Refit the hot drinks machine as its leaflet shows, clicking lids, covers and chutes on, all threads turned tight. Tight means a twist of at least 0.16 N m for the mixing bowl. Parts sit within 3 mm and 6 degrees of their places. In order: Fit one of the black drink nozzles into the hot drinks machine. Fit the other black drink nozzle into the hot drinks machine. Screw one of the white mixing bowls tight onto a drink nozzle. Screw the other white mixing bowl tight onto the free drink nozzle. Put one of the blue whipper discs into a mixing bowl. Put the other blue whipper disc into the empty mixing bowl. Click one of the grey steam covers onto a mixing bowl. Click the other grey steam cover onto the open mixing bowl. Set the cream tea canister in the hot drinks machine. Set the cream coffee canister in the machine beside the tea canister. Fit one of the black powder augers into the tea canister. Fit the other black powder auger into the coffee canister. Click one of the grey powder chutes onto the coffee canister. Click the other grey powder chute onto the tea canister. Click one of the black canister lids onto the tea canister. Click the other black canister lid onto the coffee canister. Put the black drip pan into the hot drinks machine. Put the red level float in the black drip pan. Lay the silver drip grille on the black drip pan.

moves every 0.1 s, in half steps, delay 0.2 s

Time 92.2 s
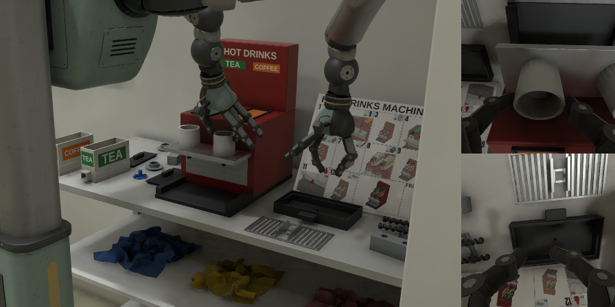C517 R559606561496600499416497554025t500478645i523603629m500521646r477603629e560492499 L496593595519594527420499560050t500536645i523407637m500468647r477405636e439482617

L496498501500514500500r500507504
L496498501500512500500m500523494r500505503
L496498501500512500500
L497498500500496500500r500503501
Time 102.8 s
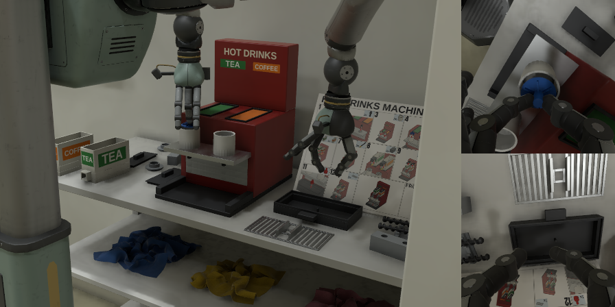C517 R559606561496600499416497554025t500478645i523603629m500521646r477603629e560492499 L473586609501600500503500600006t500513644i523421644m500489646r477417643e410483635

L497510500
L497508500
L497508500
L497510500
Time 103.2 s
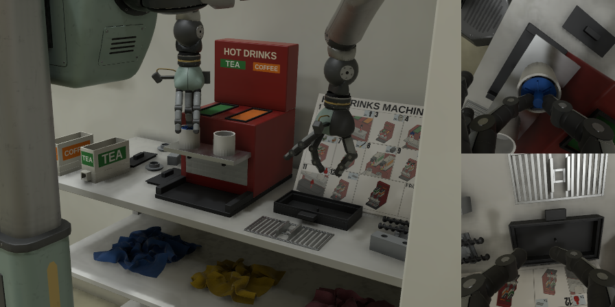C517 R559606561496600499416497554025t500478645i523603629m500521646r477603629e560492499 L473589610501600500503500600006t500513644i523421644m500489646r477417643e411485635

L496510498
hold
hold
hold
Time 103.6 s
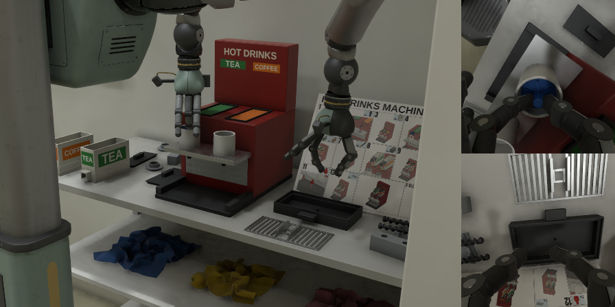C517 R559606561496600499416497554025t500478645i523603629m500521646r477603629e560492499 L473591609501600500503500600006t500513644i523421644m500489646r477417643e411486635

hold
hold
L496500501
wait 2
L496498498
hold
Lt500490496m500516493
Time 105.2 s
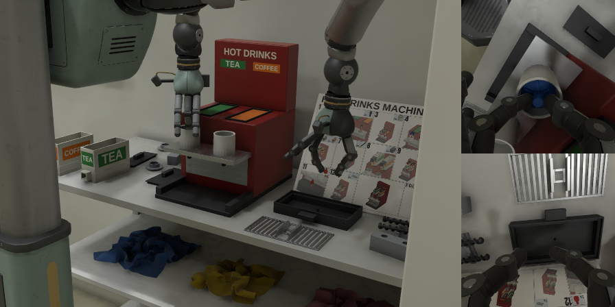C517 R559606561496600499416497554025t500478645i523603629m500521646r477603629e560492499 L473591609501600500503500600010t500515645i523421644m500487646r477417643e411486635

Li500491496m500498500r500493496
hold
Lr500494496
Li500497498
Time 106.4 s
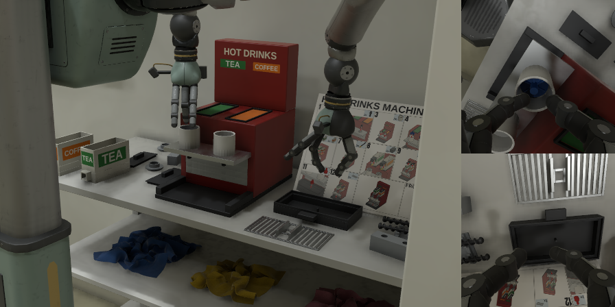C517 R559606561496600499416497554025t500478645i523603629m500521646r477603629e560492499 L467584613501600500503500600019t500519644i523411639m500482646r477409638e403482637

L405498587503490498500i500491494r500493494e391500515
L432500599505482494500t500501500i500495496r500495496e403504508
L462500612510472490500i500498498e431508502
L489506621513462488500i500498498e458512501
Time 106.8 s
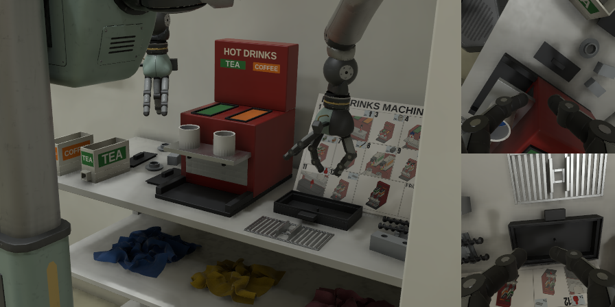C517 R559606561497600499416497554025t500478645i523603629m500521646r477603629e560492500 L449583629502600502498498600022t500520645i523399631m500481646r477400631e384481640

L508514620515458486500r500499499
L517532615516456481500
L521550607514454479500
L524568598513454478500i500497497
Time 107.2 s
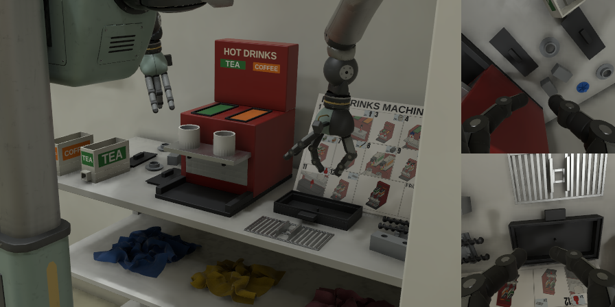C517 R559606561496600499416497554025t500478645i523603629m500521646r477603629e560492500 L448586655510599513470491595022t500521645i523400631m500481646r477398629e373484640

L527580590514456475500
L528586584512456473500e524564502
L530586583511456472500e534568499
L530586580511458474500e544574495
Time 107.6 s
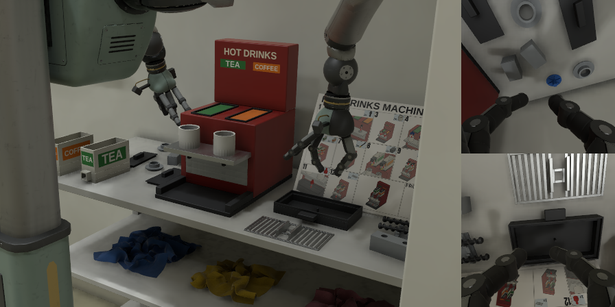C517 R559606561497600499416497554025t500478645i523603629m500521646r477603629e560492500 L454604680521594529435492575022t500521645i523400631m500481646r477397629e376498641

L528584574510462477500
L527572555507474482500
L520554533504488492500
L514528512504496495500
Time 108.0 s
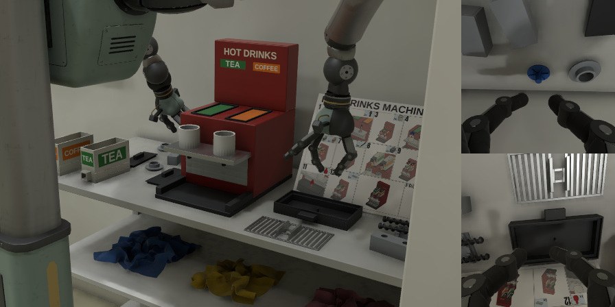C517 R559606561497600499416497554025t500478645i523603629m500521646r477603629e560492499 L459620695525588540417498556022t500521645i523400631m500481646r477397629e383510640

hold
hold
hold
hold
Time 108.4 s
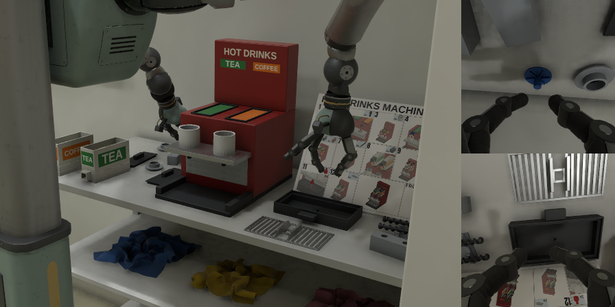C517 R559606561496600499416497554025t500478645i523603629m500521646r477603629e560492499 L461626698526587542415500553022t500521645i523400631m500481646r477397629e388517639

hold
L502500499
hold
L500498497
hold
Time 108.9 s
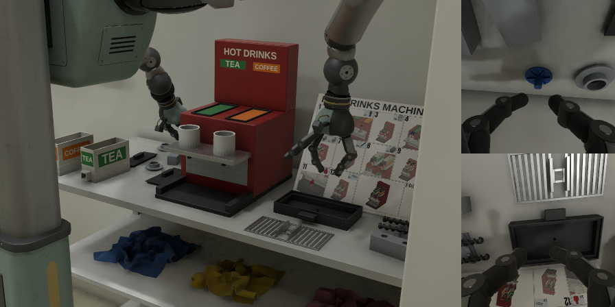C517 R559606561496600499416497554025t500478645i523603629m500521646r477603629e560492499 L461626698526587542415500553022t500521645i523400631m500481646r477397629e388517639

hold
hold
L502510503
L507524510
L510530513
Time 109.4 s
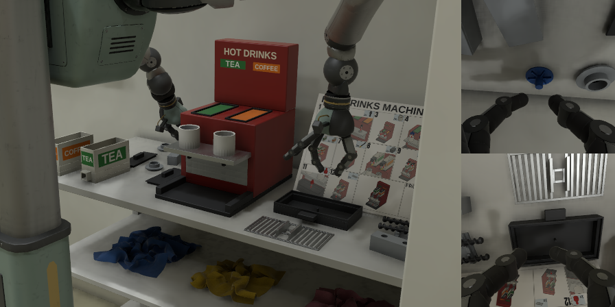C517 R559606561496600499416497554025t500478645i523603629m500521646r477603629e560492499 L461626699526587542415500553022t500521645i523400631m500481646r477397629e388517639

L508528514
L505526514
L506524511500500500500
L504512505
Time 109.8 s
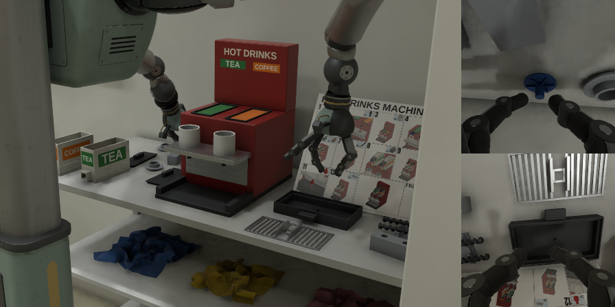C517 R559606561496600499416497554025t500478645i523603629m500521646r477603629e560492499 L464633702526587542415500553022t500521645i523400631m500481646r477397629e394523636

L500502500
hold
Lt500498500i500498498m500501500
Lt500495500m500505500
hold
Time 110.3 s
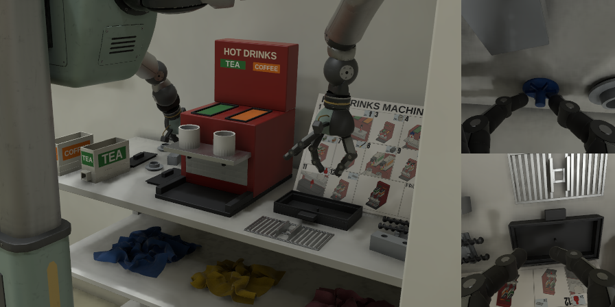C517 R559606561496600499416497554025t500478645i523603629m500521646r477603629e560492499 L465636703526587542415500553022t500521645i523400631m500481646r477397629e398526634

Lt500495500i500497497
Lt500495500m500505500
Lt500495500m500505500
Lt500497500m500502500
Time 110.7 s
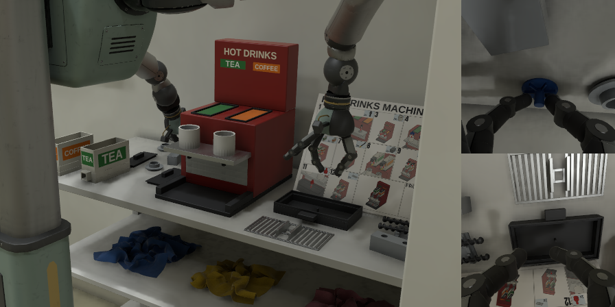C517 R559606561496600499416497554025t500478645i523603629m500521646r477603629e560492499 L465636703526587542415500553012t500516645i523401632m500486646r477397629e398526634

Lt500495498i500498498m500508497r500502502
Lt500490495i500501501m500516492r500506505
Lt500486493i500504503m500522489
Li500506504m500520490r500506505
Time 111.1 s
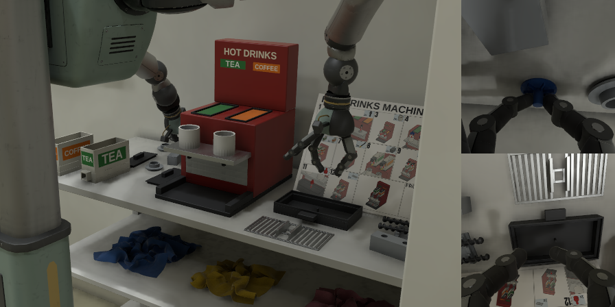C517 R559606561496600499416497554025t500478645i523603629m500521646r477603629e560492499 L465636703526587542415500553008t500514645i523401633m500488647r477398629e398526634

Lt500486494i500506505m500521490r500506505
Li500507505r500506505
Li500507504r500507505
Li500506504r500506504
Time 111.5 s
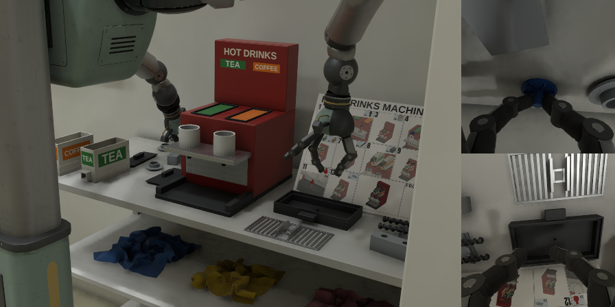C517 R559606561496600499416497554025t500478645i523603629m500521646r477603629e560492499 L465636703526587542415500553006t500512644i523408638m500489646r477406636e398526634

hold
Li500505503r500504503
Li500503502r500504502
hold
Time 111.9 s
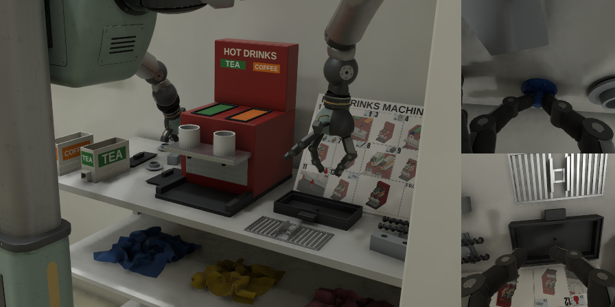C517 R559606561496600499416497554025t500478645i523603629m500521646r477603629e560492499 L465636703526587542415500553006t500512644i523414642m500489646r477412640e398526634

L496498498i500501500r500501500
Li500499499r500502501
Li500499499r500504502
Li500502501
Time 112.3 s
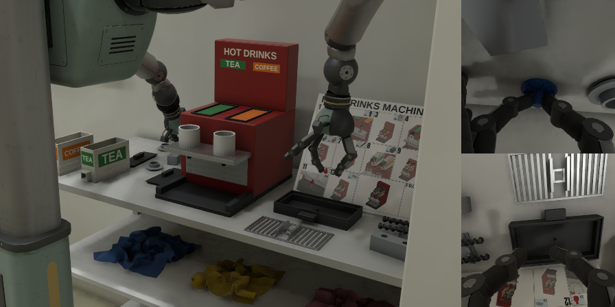C517 R559606561496600499416497554025t500478645i523603629m500521646r477603629e560492499 L464636703526587542415500553006t500512644i523417643m500489646r477415642e398526634

hold
Lr500503501
L496480495
L495452494500502500500
L492424479498508501500i500501500r500502501e461440525
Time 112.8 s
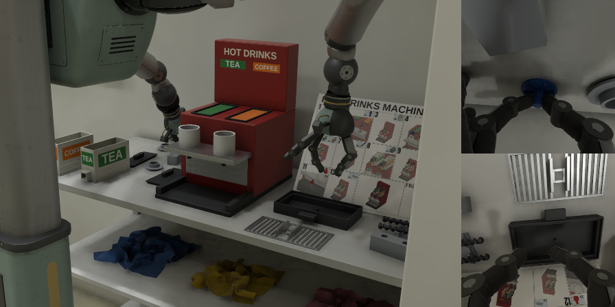C517 R559606561496600499416497554025t500478645i523603629m500521646r477603629e560492499 L464635703526587542415500553006t500512644i523418644m500489646r477420644e397525635

L484410452497516502500e440424527
L478400434498522501500e425420524
L473398425497524502500i500502501
L473396420496526505500
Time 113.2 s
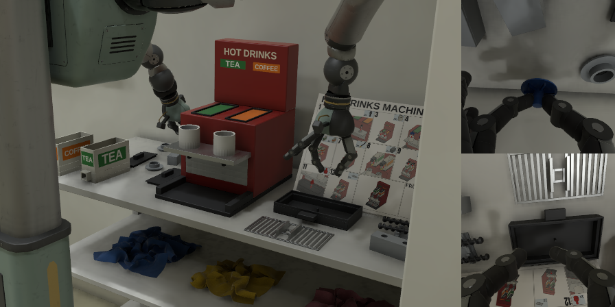C517 R559606561496600499416497554025t500478645i523603629m500521646r477603629e560492499 L462619696529587539420500560006t500512644i523420644m500489646r477422645e382509641

L475394421498526504500
L477394420497528502500
L477398417495528504500e446446491
L485410406497528502500e457452490
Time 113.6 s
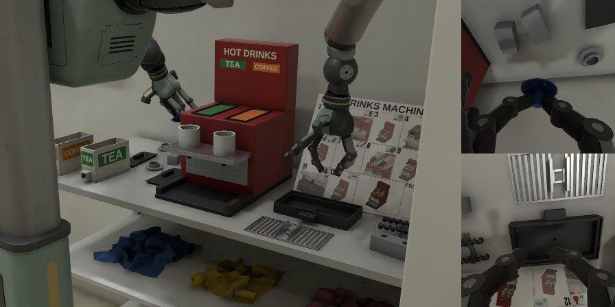C517 R559606561496600499416497554025t500478645i523603629m500521646r477603629e560492499 L458599681533588533431499572006t500512644i523421645m500489646r477422645e369498641

L495426391497530502500
L505448381497530502500
L518472374498528501500
L526488372499528498500
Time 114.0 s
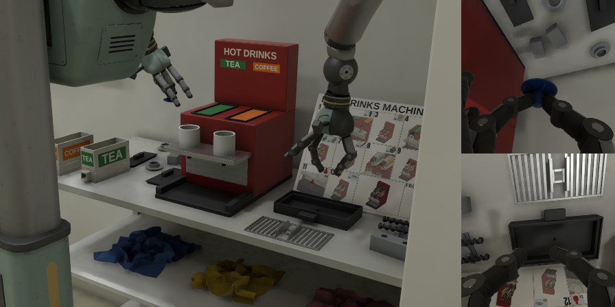C517 R559606561496600499416497554025t500478645i523603629m500521646r477603629e560492500 L455578657538590522450500587006t500512644i523422645m500489646r477422645e357487638

L534494372499528498500e546490508
L543498377499526498500e566488511
L558502384499528498500e584496512
L574506392499528496500e602504508
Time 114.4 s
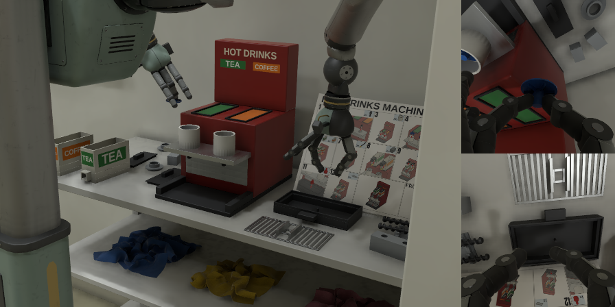C517 R559606561497600499416498554025t500478645i523603629m500521646r477603629e560492500 L461576633542589515467500594006t500512644i523422645m500489646r477422645e362486639

L586512402499526496500e612510503
L594512412501526494500e616514495
L595514416501526494500e609520488
L578518431501522494500e591520484
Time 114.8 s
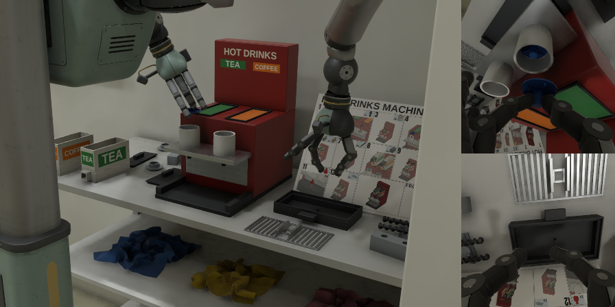C517 R559606561497600499416497554025t500478645i523603629m500521646r477603629e560492500 L477577610546589506487501599006t500512644i523422645m500489646r477422645e383486641

L547526457500514497500e556522488
L522526479500508497500
hold
hold
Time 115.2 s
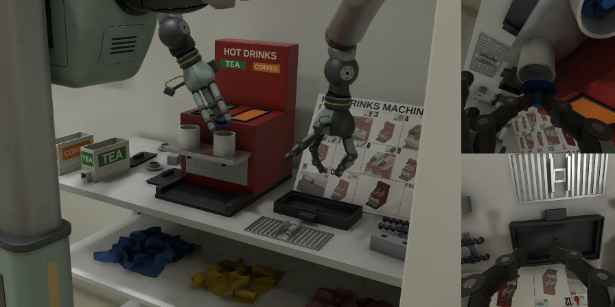C517 R559606561496600499416497554025t500478645i523603629m500521646r477603629e560492499 L495583595549587498503500600006t500512644i523422645m500489646r477422645e404491638

L496498501
hold
L499502498
L497504500498500501500
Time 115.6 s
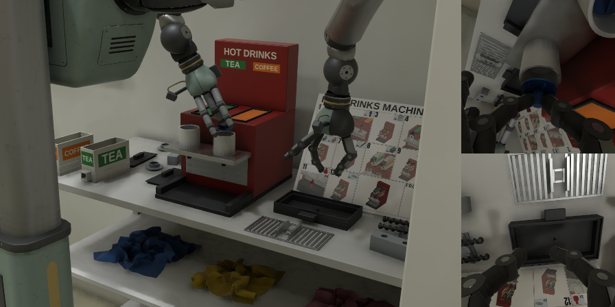C517 R559606561496600499416497554025t500478645i523603629m500521646r477603629e560492499 L495584595550587498504500600006t500512644i523422645m500489646r477422645e404492638

L494506499
L494508502
L494508502
L496508501
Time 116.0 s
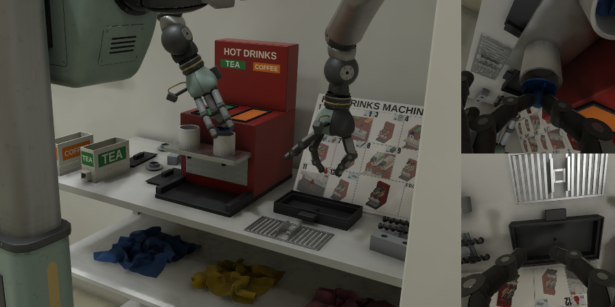C517 R559606561496600499416497554025t500478645i523603629m500521646r477603629e560492499 L495585594549587497504501600006t500512644i523422645m500489646r477422645e404493638

L496508498498500501500
L498508497
L499508498500500500500
L497510500
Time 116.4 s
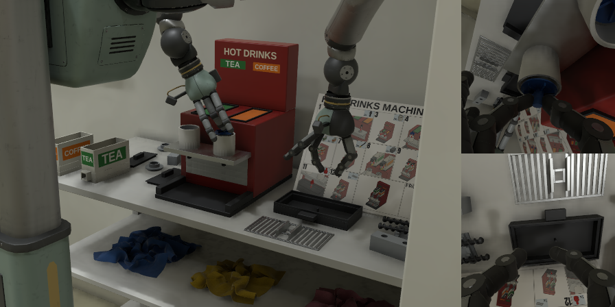C517 R559606561496600499416497554025t500478645i523603629m500521646r477603629e560492499 L494587595549587497504501600006t500512644i523422645m500489646r477422645e404494638

L497510500
L497508500
L497508500
L497508500
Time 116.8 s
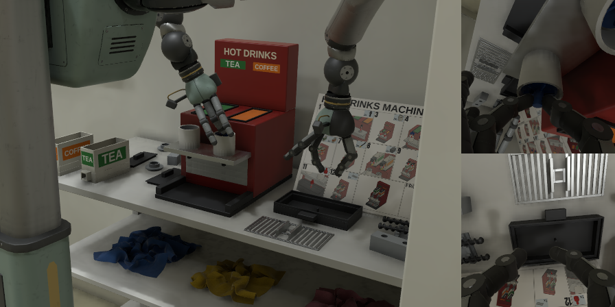C517 R559606561496600499416497554025t500478645i523603629m500521646r477603629e560492499 L495590595549587497504501600006t500512644i523422645m500489646r477422645e404496638

L497506500
hold
hold
L496496498t500490496i500501500m500516493
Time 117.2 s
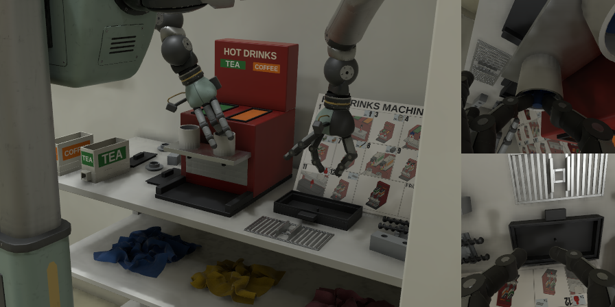C517 R559606561496600499416497554025t500478645i523603629m500521646r477603629e560492499 L494592595549587497504501600006t500512644i523422645m500489646r477422645e404497638

Lt500497499i500501500m500506498
L499496498t500501500i500499500m500499500
Li500499500
Lt500501500m500499500
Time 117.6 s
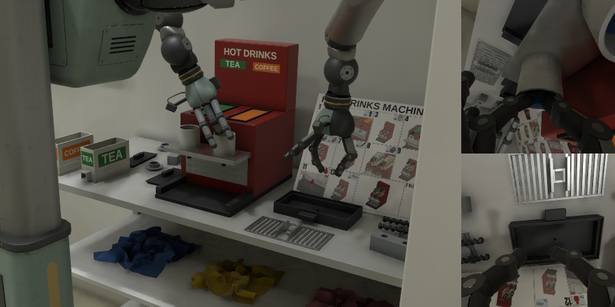C517 R559606561496600499416497554025t500478645i523603629m500521646r477603629e560492499 L494591595549587497504501600007t500513645i523423645m500488646r477422645e404497638

hold
Lt500502500m500497500
Lt500503499
hold
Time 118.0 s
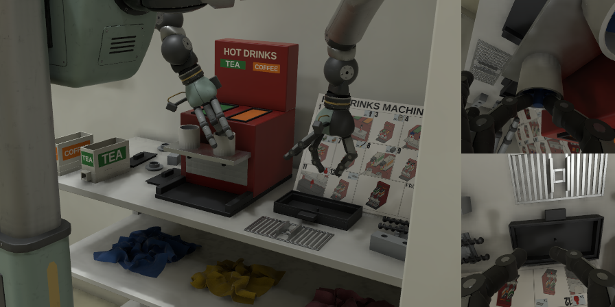C517 R559606561496600499416497554025t500478645i523603629m500521646r477603629e560492499 L495591595549587497504501600010t500515645i523421645m500487646r477422645e404497638

Lm500496500
Lt500501500
Lt500499500
Lm500496501
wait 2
L488470501498498501500
L473448508498492504500t500503500i500497499m500493501r500497499
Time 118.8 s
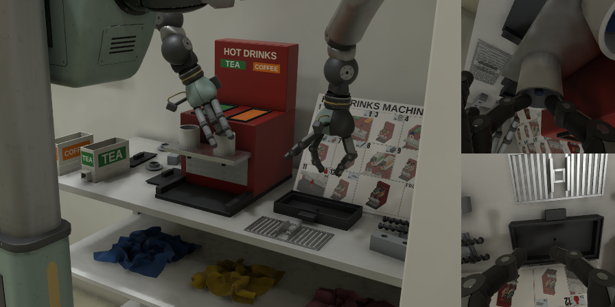C517 R559606561496600499416497554025t500478645i523603629m500521646r477603629e560492499 L495591595549587497504501600014t500517644i523421645m500485645r477422645e404497638

L436458525493482508500t500507501i500488493m500493501r500486493e448464511
L400482543487472512500t500511501i500483489m500492501r500486492e416474515
L386494561485464516500t500513501i500485490m500491500r500487492
L390498573485462516500t500511500i500488491m500492500r500491494
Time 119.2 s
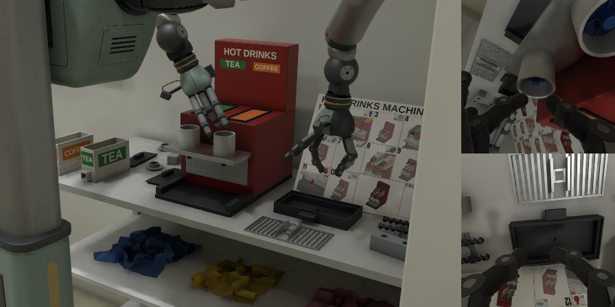C517 R559606561496600499416497554025t500478645i523603629m500521646r477603629e560492499 L488584597546589498497504600021t500518644i523418644m500480646r477418644e398491639

L406500588486462518500t500508500i500491493m500494500r500490492
L420500600488462517500r500492494e422490496
L431498607489462516500i500496497r500496497e432488493
L436498611492462516500r500496496e452492493
